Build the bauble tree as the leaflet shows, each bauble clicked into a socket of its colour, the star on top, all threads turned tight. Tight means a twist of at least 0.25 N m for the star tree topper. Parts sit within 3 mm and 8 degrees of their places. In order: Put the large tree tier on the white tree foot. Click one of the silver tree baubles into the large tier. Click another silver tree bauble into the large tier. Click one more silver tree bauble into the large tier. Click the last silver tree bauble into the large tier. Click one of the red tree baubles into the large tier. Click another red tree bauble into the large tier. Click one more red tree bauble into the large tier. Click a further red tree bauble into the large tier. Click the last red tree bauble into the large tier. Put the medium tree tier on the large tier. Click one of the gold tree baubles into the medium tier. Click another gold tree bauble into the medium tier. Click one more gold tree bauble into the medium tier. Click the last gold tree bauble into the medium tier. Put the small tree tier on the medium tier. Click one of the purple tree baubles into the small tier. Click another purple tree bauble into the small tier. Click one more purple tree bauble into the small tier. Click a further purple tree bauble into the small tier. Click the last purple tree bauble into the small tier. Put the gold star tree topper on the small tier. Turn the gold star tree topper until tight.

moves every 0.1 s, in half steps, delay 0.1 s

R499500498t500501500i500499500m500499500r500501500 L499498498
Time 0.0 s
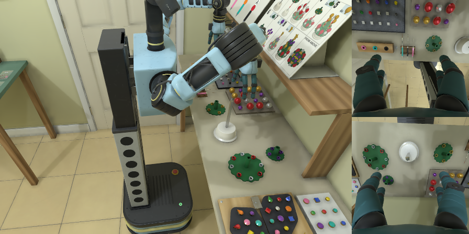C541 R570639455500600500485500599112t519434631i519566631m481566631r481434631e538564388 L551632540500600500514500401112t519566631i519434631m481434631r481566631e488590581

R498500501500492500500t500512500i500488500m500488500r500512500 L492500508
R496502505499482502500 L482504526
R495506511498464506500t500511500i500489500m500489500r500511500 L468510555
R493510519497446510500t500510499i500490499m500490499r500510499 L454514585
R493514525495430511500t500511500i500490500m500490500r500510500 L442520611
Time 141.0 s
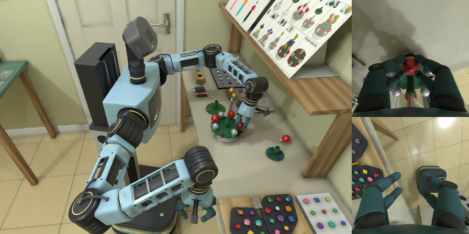C541 R514667332499600500401500515036t519474631i519526631m481526631r481474631e446645321 L574684445491600503455499411016t519516631i519483630m481483630r481517630e543631511

Lt500492497i500512495m500512496r500489496
Li500513495m500513496r500488496
Lt500490496i500515494m500515494r500485495
Lt499489495i500517493m500517493r500483493
Li500518493m500518493r500482493
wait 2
L498496502t500494498i500509497m500509497r500491497
L498500502t500499500i500500499m500499500r500501500
L498502502t500502500i500498500m500498500r500502500
L498504502t500504500i500496500m500496500r500504500
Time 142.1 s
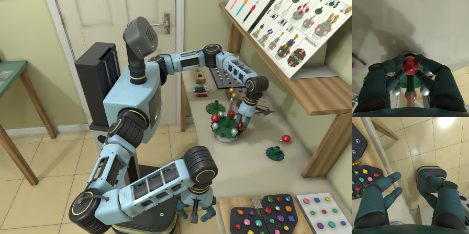C541 R514667333500600500401500515036t519474631i519526631m481526631r481474631e446646322 L574683444491600503455499411018t520516630i519482631m481482631r481518631e543630511

Lt499506500i500495500m500495500r500505500
L498500502t499507500i500494500m500494500r500506500
L498482502i500496500m500497500r500504500
L502462502500498498500i500498500r500502500
L524448493493492484500
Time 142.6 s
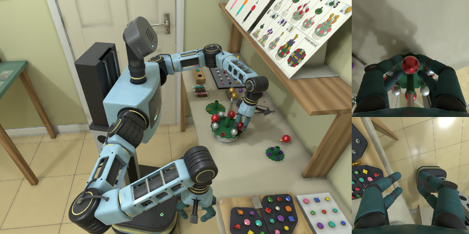C541 R514667333500600500401500515036t519474631i519526631m481526631r481474631e446646321 L574682444491600503455499411032t519524630i519476631m481476631r481524631e543631511

L549448486487484469500
L587470480480478449500
L613498479475474437500t500499501
L632524486475476435500
L640538494477480439500
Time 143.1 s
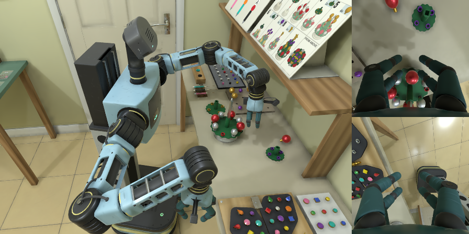C541 R514667333500600500401500515036t519474631i519526631m481526631r481474631e446646321 L589676441518598493466500406032t519524631i519476631m481476631r481524631e542627512

L644542500484486447500
L642540504488490454500
L628534505490494464500
L610528505493496472500
L580520505495498480500
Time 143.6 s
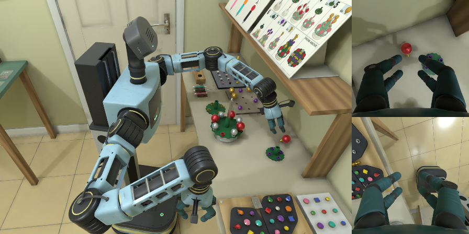C541 R514667332500600500401500515036t519474631i519526631m481526631r481474631e446646321 L617684440548587487474499403032t519524631i519476631m481476631r481524631e544633509

L554514504
L530506505498500492500
hold
hold
hold
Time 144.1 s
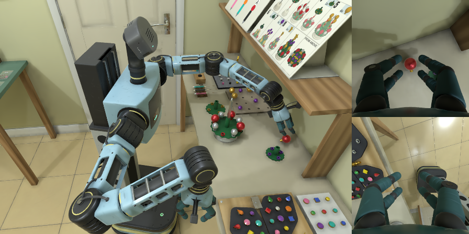C541 R514667332500600500401500515036t519474631i519526631m481526631r481474631e446646322 L627686440553583486475499403032t519524631i519476631m481476631r481524631e544637504

L498500502500500498500
hold
hold
L498498502
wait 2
L504524500500506500500t500505500i500495500m500495500r500505500
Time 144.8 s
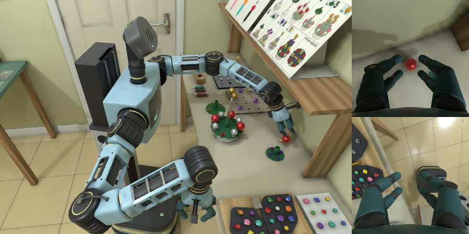C541 R514667333500600500401500515036t519474631i519526631m481526631r481474631e446646321 L627686440554583486475500403032t519524631i519476631m481476631r481524631e544637504

L508550498500512500500
L508568498500514500500
L506566500500510500500
L502552500500506500500
L498536500
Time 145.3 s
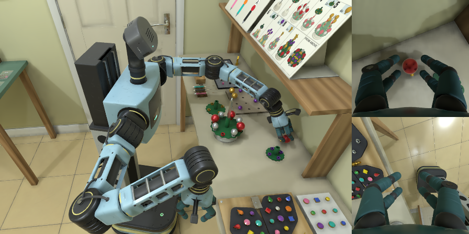C541 R514667333500600500401500515036t519474631i519526631m481526631r481474631e446646321 L629696440553583483469500405041t519528631i519471631m481471631r481529631e544642503

L498520500
L498508502
hold
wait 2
L496500502t500493500i500506500m500506500r500495500
Lt500487500i500512500m500512500r500489500
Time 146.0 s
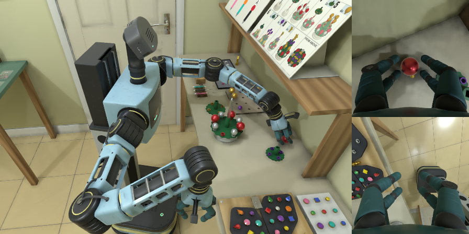C541 R514667333500600500401500515036t519474631i519526631m481526631r481474631e446646321 L629700440553583482468500405041t519529631i519471631m481471631r481529631e544644502

L498500502i500512500r500489500
L498500502t500494499i500507500m500507500r500490500
Li500505500m500499500r500496500
Lt500496499i500504499m500504499r500498499
Lt500491497i500511496m500513496r500491497
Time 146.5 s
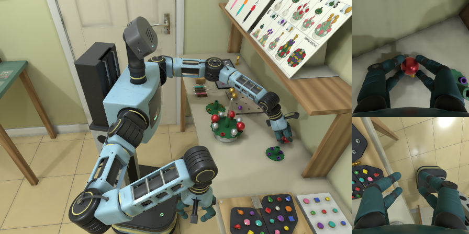C541 R514667333500600500401500515036t519474631i519526631m481526631r481474631e446646321 L629700440553583482468500405021t519518631i519481631m481480631r481519631e544644502

L498496502t500487496i500518493m500520493r500484494
L498480502t500490497i500514495m500515495r500487496
L494462500500504500500
L474452495502526504500m500514495r500488496
L447452486502550508500r500487495
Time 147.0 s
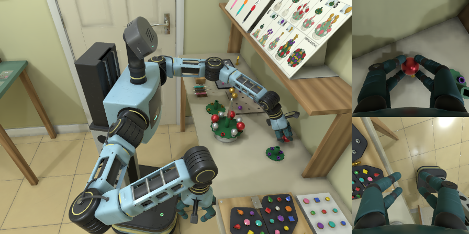C541 R514667333500600500401500515036t519474631i519526631m481526631r481474631e446646321 L629699439553583482468500405015t519515631i519483631m481482631r481518631e544643503

L421462479504578510500i500514495m500516494r500486495
L405472474506596510500t499489496i500516494m500518493r500484494
L397480468506606508500t499488495i500517493m500519492r500482493e494502546
L394488464502610504500
L396498456498612502500
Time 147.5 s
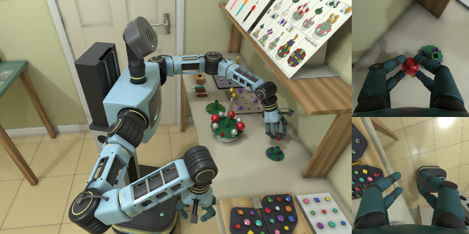C541 R514667333500600500401500515036t519474631i519526631m481526631r481474631e446646322 L614691435535587464427501432015t519515631i519484630m481482631r481517631e544641513

L398508450492610500500
L410514452490598500500
L422516457488584501500
L443514468490562500500
L459510478490544502500
